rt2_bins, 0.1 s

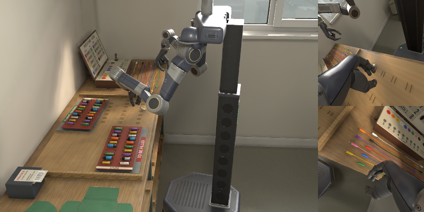R 344 -379 134, -43 0 -90, 90 0 -43, 20, tips 15 30 124, 24 64 125, 6 64 125, -10 40 66, -21 39 59. L 403 115 94, 0 0 -100, 44 90 0, 17, tips 15 -31 125, 24 -63 126, 7 -63 126, -10 -40 66, -22 -39 59. Base. Camera -183 1812 965, 23 -87 -44, -97 -25 -1

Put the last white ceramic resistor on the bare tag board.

0 128 128 128 128 128 128 202 128 128 128 128 128 128 128 128 128 128 128 128 128 128 128 126 114 121 128 128 117 211 128 128 128 128 128 128 128 128 128 128 128 128 128 128 128 128 128 128
